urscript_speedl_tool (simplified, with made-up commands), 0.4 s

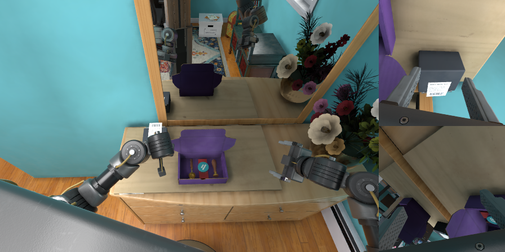R 342 641 345, -18 75 64, -32 57 -76, 110. L -136 682 399, -22 88 43, -97 -24 -2, 63. Base. Head 16 52. Camera 1584, 0 79 62, 100 0 0

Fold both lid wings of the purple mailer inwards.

right: speedl(in_tool([-0.171, -0.028, 0.058, 0.00, -0.05, -0.33]), a=5)
right: rq_move(0)
left: speedl(in_tool([0.000, 0.000, 0.000, 0.00, 0.00, 0.00]), a=5)
left: rq_move(109)
set_base([0.000, 0.000, 0.000])
set_head([0.00, 0.00])
